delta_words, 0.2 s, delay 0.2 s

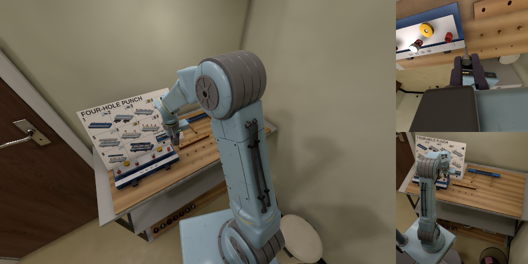R -115 495 441, -1 100 -1, 85 2 52, 16. Head -12 45. Camera 642, 0 71 71, 100 0 0

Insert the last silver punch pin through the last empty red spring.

R left 39 up 1 near 4 tipleft 1 close 16 E500500
